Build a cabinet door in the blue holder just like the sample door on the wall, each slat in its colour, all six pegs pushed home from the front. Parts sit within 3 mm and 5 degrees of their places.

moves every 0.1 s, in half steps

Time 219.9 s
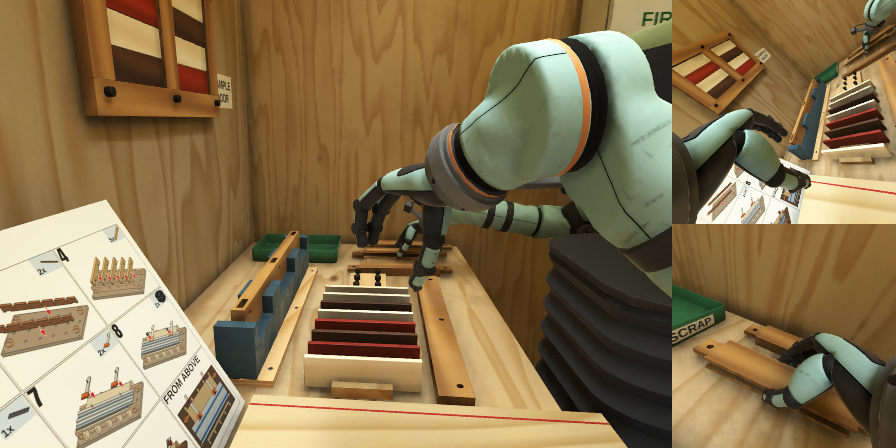C514 R542584515448585505509500600036t513514604i518564605m503561605e637555476 L514533347481594528554534423059t512496605i517425606m504425605e585542287

R502464500
R499442496t502519496i499483496m500493498
R492422486e474504496
R482410477e455508490
R473404467e433512478
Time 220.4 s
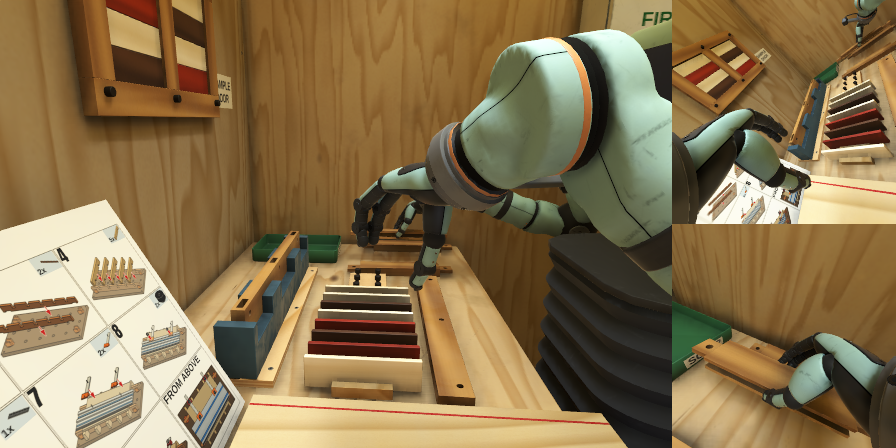C514 R540568512447585505509500600035t512514604i517564605m503561605e631556474 L515532347480594528554534423059t512496605i517425606m504425605e585541287

R468412462503496496500e428508480
R473436469512486492500
R480456476516478487500
R485466481519474485500
R486470485519470485500
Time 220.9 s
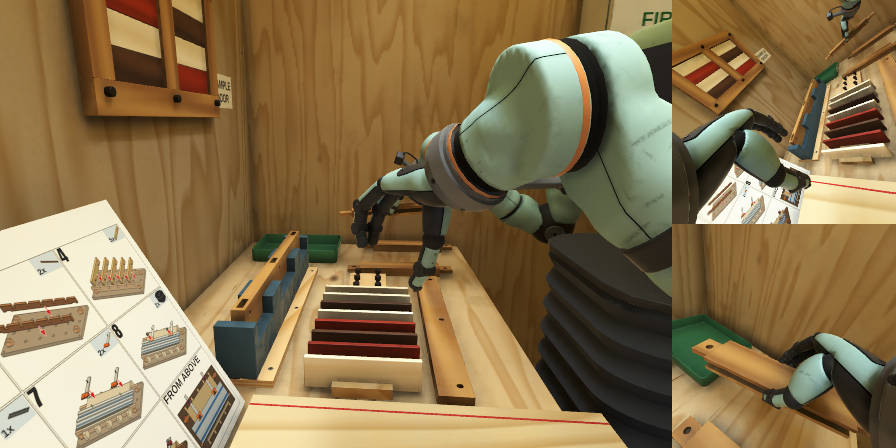C514 R533552504454589507494489599035t512514604i517563605m503561605e619556475 L514532346481594528554534423059t512496605i517425606m504425605e585541287

R487472484519468485500
R487472484518470487500e492484537
R485472481516470487500e489482539
R485472481516468487500
R485472481516468487500
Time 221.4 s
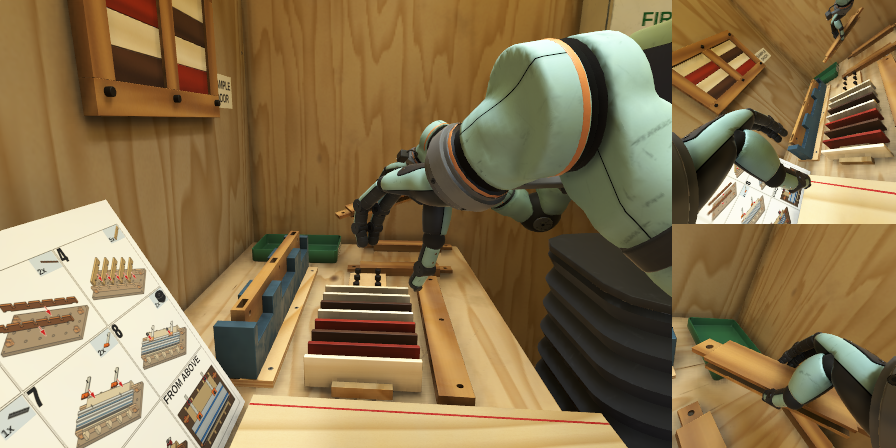C514 R529546499465593511463475589035t512514604i517563605m503561605e616551484 L514532347481594528554534423059t512496605i517425606m504425605e585541287

R485472481515468486500
R483472481514468488500
R483472479514466488500
R483472479514466488500e484472534
R483472479514466490500e482470535
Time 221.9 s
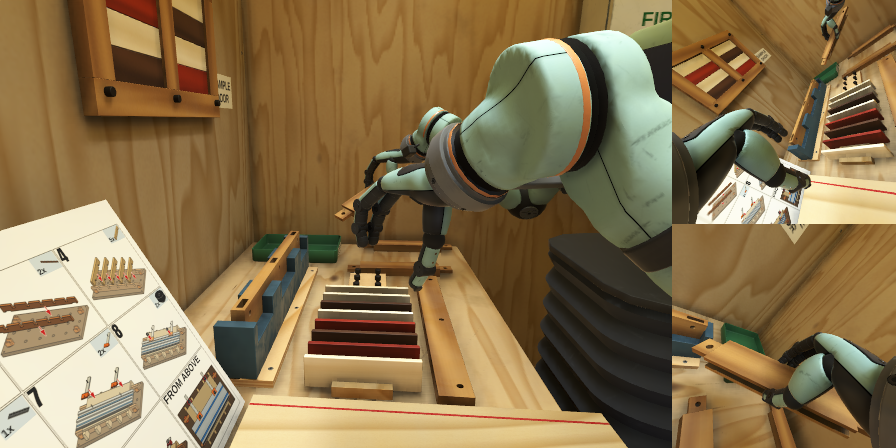C514 R524539494472595515434470569035t513514604i517563605m503561605e611545492 L514532347481594528554534423059t512496605i517425606m504425605e585541287

R481472479512466490500e481472531
R481472479512466490500e477472527
R482472477512466492500e479470527
R482472475512464492500
R480472474512464492500
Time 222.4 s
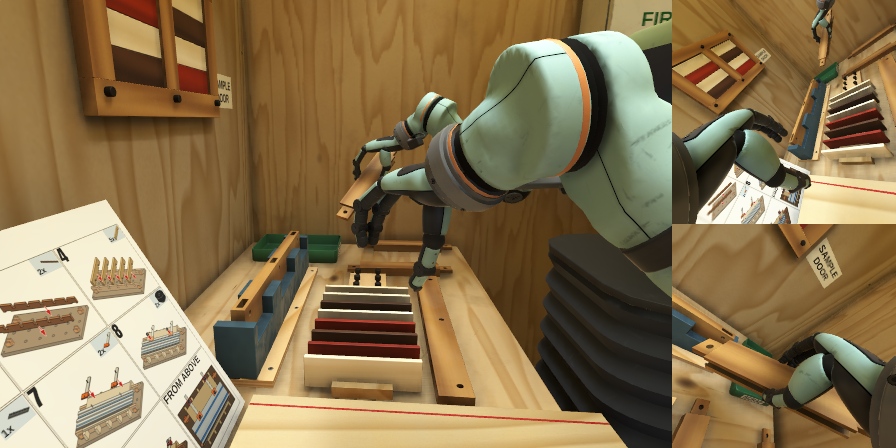C514 R519533488476595518413470539035t513514604i517563605m503561605e605537500 L514533347481594528554534423059t512496605i517425606m504425605e585542287

R480472474509464493500
R478472474509464493500
R478472472511464496500
R479472470509464495500
R479472470509462497500
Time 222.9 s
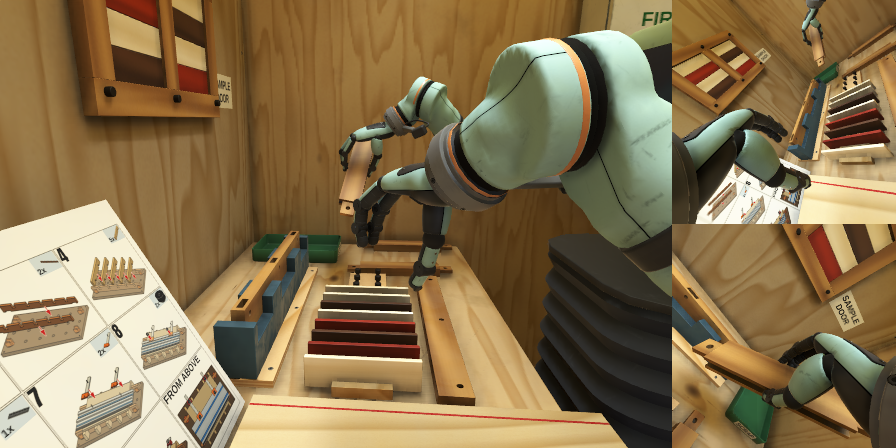C514 R512526480475595520404474505035t513514604i517563605m503561605e598529504 L514532347481594528554534423059t512496605i517425606m504425605e585542287

R477474470508462499500
R477474470508464499500
R477476470508464501500
R475476469510462504500
R475476467510462504500
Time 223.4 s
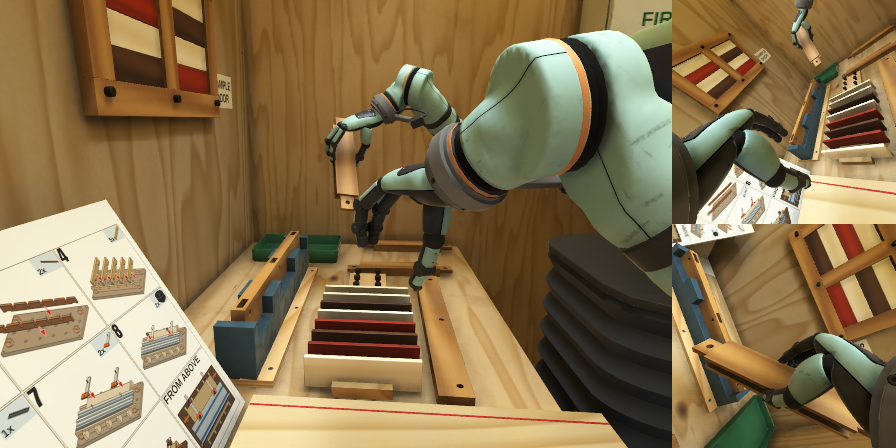C514 R505520472469593519409476468035t513514604i517563605m503560605e592523505 L514532347481594528554534423059t512496605i517425606m504425605e585542287

R475478467509464506500
R475480467509464510500
R475482465510464510500
R476484463510464510500e473502479
R475484465512466514500
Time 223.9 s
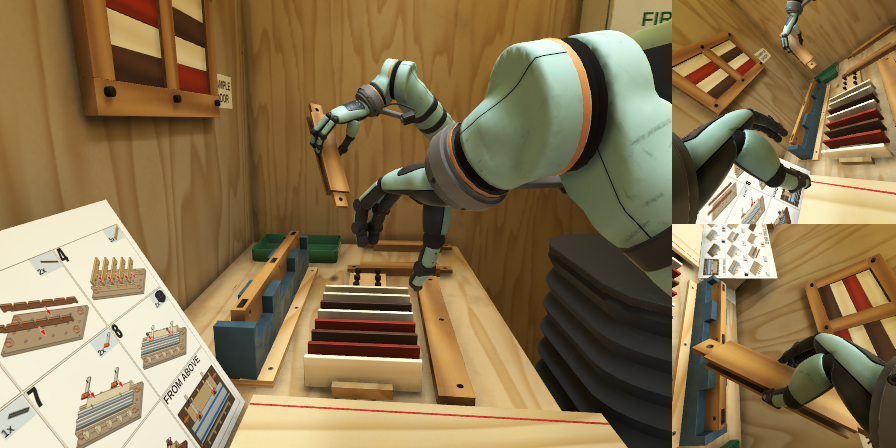C514 R497516464458589515425475439035t513514604i517563605m503560605e585521502 L514532347481594528554534423059t512496605i517425606m504425605e585541287

R475486465513468516500
R477488466513468516500
R477492466513470516500
R477494468515472519500
R479496468517472519500
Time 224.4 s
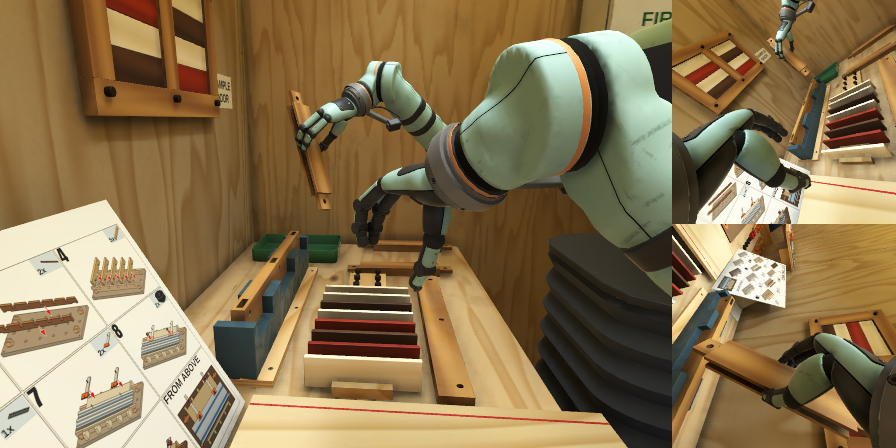C514 R488513453439579511453476415035t513514604i517563605m503560605e579522497 L514532347481594528554534423059t512496605i517425606m504425605e585541287

R479500468519472519500
R481504468521474522500
R481504468521476522500
R483508469523478522500
R483512471525480522500
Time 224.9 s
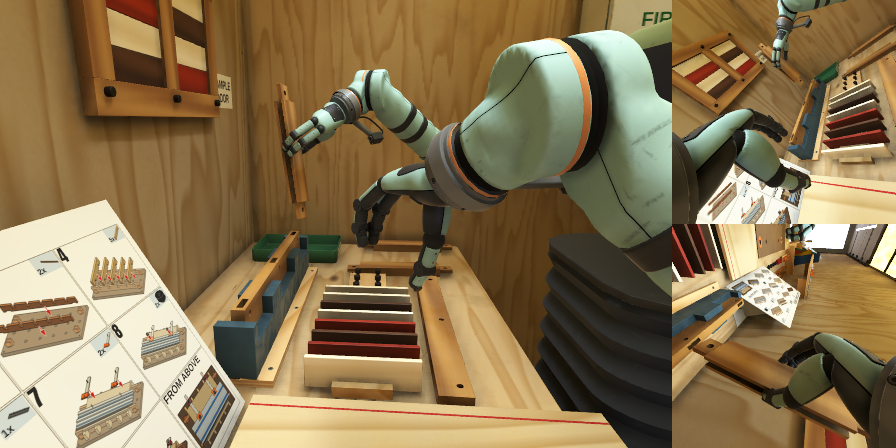C514 R482515444423563508480488403035t513514604i517563605m503560605e575523492 L514532346481594528554534423059t512496605i517425606m504425605e585541287

R481518468525482520500e487516471
R480526464520486516500
R477540458511492508500
R480546462
R491540480
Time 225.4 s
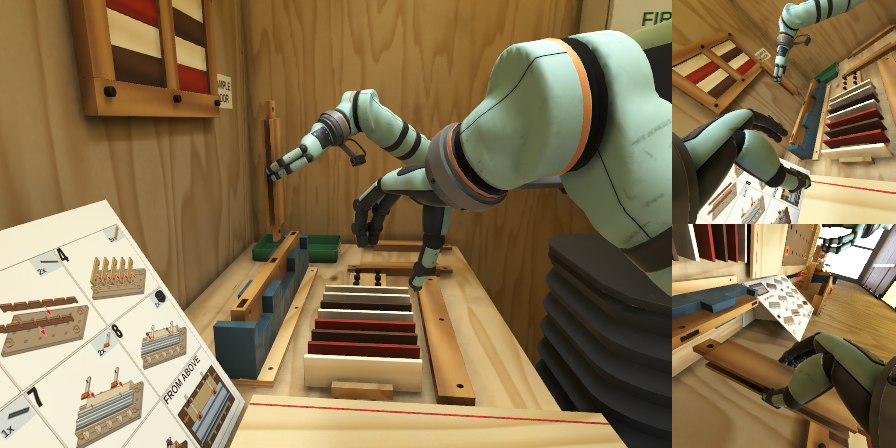C514 R475524434415553508491500400035t513514604i517563605m503560605e572528484 L514532346481594528554534423059t512496605i517425606m504425605e585541287

R501528494
R504514501
hold
hold
hold
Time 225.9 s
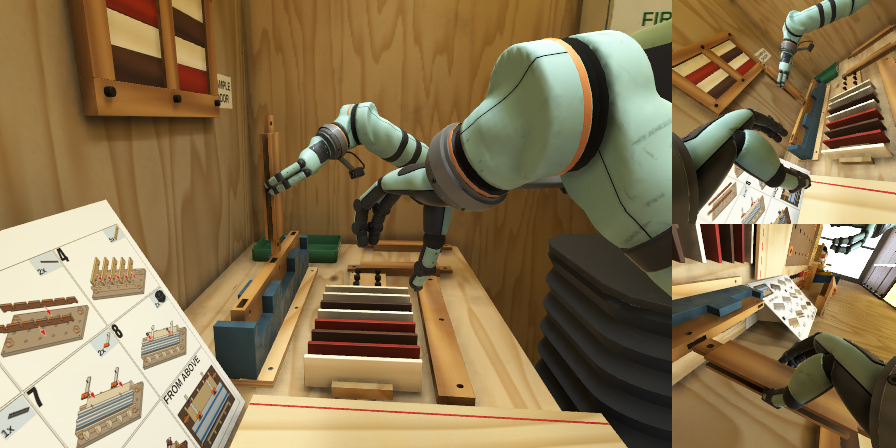C514 R475529433415553508491500400035t513514604i517563605m503560605e573530482 L515532346481594528554534423059t512496605i517425606m504425605e585541286

R502502500500490502500
R500508500499480504500
R500508502497484504500
R502506502498490502500
R502506500
